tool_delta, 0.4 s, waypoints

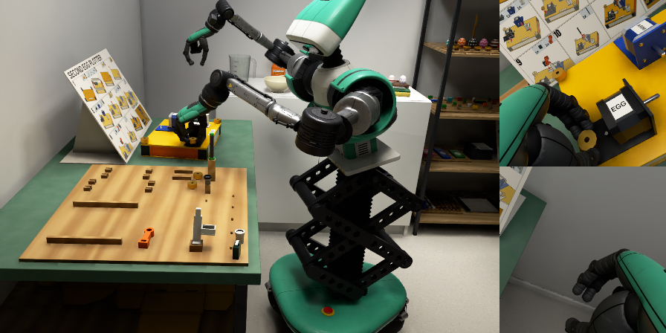R -193 325 1830, 0 100 0, -98 0 18, 26, tips 15 26 124, 24 68 125, 7 67 125, -10 40 66, -22 39 59. L -155 464 1332, 3 99 16, 99 0 -13, 17, tips 16 -30 124, 23 -62 124, 6 -60 124, -10 -41 57, -21 -41 52. Base. Camera 1378, 1 38 92, 100 -3 0

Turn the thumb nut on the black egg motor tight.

R500501500500500500500t500500500r500500500l500500500 L500497500495501535486t500498500i500500500m500500500r500499499l500500500 B500500500
